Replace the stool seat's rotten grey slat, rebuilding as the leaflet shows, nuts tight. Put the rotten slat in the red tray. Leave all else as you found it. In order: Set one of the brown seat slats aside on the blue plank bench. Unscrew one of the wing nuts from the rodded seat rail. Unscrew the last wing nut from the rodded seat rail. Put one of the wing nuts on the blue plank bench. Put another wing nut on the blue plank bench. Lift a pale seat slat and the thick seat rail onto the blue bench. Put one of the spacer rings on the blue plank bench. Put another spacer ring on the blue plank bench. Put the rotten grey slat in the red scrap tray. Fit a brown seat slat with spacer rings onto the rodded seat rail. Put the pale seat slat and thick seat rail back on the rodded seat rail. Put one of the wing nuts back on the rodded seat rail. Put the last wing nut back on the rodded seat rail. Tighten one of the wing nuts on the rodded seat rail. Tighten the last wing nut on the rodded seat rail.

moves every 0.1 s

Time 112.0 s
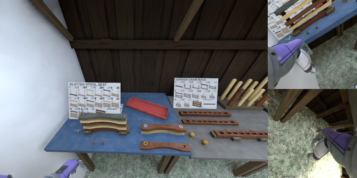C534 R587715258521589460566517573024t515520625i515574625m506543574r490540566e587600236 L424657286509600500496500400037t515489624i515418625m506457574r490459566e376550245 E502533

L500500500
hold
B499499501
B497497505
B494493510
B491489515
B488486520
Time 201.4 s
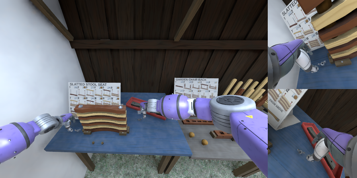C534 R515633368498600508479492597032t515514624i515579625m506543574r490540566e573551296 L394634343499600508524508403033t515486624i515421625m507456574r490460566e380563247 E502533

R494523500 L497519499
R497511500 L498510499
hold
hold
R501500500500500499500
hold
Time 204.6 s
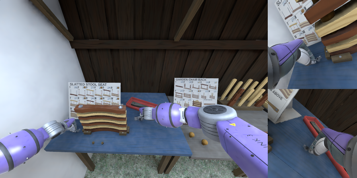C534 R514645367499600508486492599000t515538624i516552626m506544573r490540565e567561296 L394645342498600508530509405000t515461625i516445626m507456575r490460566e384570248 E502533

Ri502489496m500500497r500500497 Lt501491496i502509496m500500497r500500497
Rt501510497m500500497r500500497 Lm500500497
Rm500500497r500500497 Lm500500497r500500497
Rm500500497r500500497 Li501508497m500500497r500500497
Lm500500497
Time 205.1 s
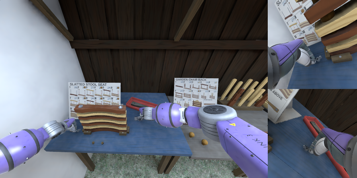C534 R514645367499600508486492599000t515538624i517552625m506544568r490540561e567561296 L394645342498600508530508405000t515460624i517446625m507456570r490460562e384570248 E502533

Rm500500497r500501497 Lm500500497r500500497
R500494500 L500495500
R500484500 L500487500m500500497r500499497
R500473500500498500500t502510497m500501497r500501498 L500478500500499500500
R500464500500494500500 L500471500m500500497r500499498
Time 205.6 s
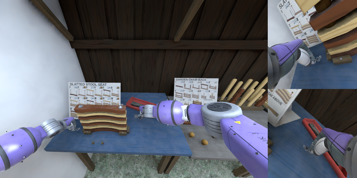C534 R514639367499600508485491599000t515538624i517552626m506544565r490541557e570557296 L395640342498600508530509405000t515460624i517446625m507456566r490459558e382567247 E502533

R500456501500491500500e515467503 L500465500500498500500
R500450502500489500500r500501499e515461503 L499459500500498500500m500499498r500499498
R500449502500488500500e514461501 L500457499500498500500
R499449501499488500500 L500455499500498500500
R499448501499488500500 L500454500500497500500
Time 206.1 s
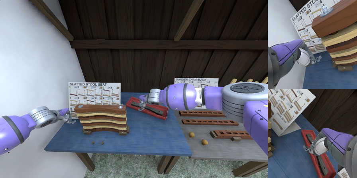C534 R514613368497600509466491594000t515538624i517552626m506545563r490543556e578538297 L394618342497600509533509406000t515460624i517446625m507455564r490458556e377556246 E502533

R499448501499488500500 L500456500499497500500
R499448502500488500500e507467495 L500456500499498500500
R498448501500488500500 L500456500500498500500
R492451496500489500500 L500454500500497500500
R480460487499491500500 L501455500
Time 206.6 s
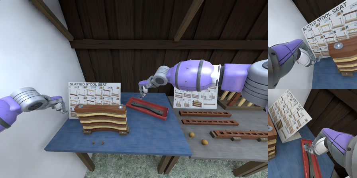C534 R512586368496600508447491584000t515538624i517552626m506545563r490543556e581523294 L395594342496600509538509408000t515460624i517446625m507455563r490458556e375548246 E502533

R469472480499494500500 L508458501499498500500
R461486475e485484503 L519464503500498500500
R458497472e481487505 L529476506
R456499471e478490507 L538487508500499500500
R462503474e479495507 L537499507
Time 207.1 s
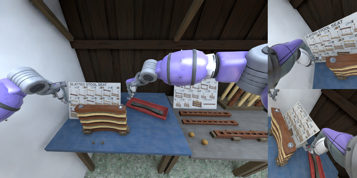C534 R492578355495600507443492582000t515538624i517552626m506545563r490543556e573516296 L406578344496600508541509409000t515460624i517446625m507455563r490458556e379552255 E502533

R467504478 L529504506
R478506484 L518507503
R487513490 L510512501
R495512496 L505512500
hold
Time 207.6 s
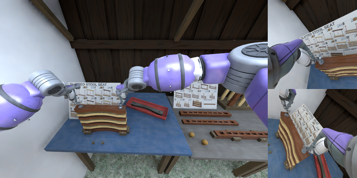C534 R482582347495600507443492582000t515538624i517552626m506545563r490543556e567517299 L415582346496600508541509409000t515460624i517446625m507455563r490458556e383558261 E502533

hold
R500500500
hold
R500502501500499501500i502491497 L499502500501500499500
R500504502499499503500 L499504499502500497500
R501506502499499504500 L499505499502499496500
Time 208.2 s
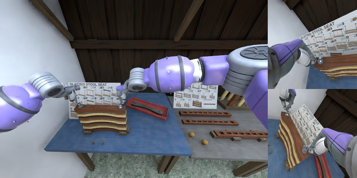C534 R482584348493600506442491581000t516539624i518552626m506545563r490543556e567518299 L415584345498600509541509409000t515460624i517446625m507455563r490458556e383558259 E502533

R500505501 L500505499
R500505500 L500505500
R500505500 L500505500
R500504500 L500504500
R500502500
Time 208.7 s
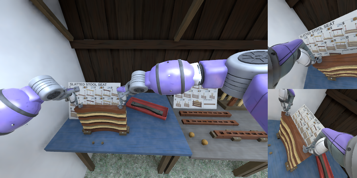C534 R482586348491599506442490581000t516539624i518552626m506545563r490543556e568520299 L415586345500599510542509410000t515460624i517446625m507455563r490458556e382558258 E502533

hold
R500502501499500500500
hold
hold
Rt502510496i500490496
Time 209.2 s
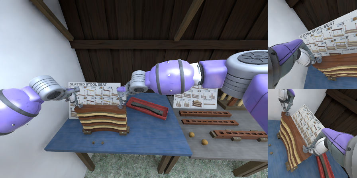C534 R482586348491599505442490581000t516539624i518552626m506545563r490543556e568521299 L415586345500599510542509410000t515460624i517446625m507455563r490458556e382558258 E502533

R501502500500505500500 L499501501500505500500
R501502499500514500500 L499501502501515500500e492488489
R502501497500526499500e487497503 L498501504500526500500
R503501495500537499500 L498501505499537500500
R502501494500541500500e469497506 L499501506500541499500
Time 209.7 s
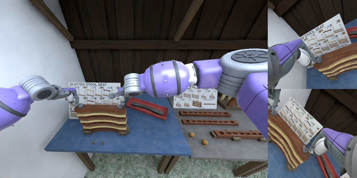C534 R482586347493599508473491596000t515539624i516552626m506545563r490543556e563520300 L415586347503600509508508401000t516460624i517446625m507455563r490458556e378553253 E502533

R501501495500538500500e467498505 L499500507501537499500
R501501496500528499500 L500500506501527499500
R501501498500514499500 L501500504501514499500
L500500501501504500500
hold
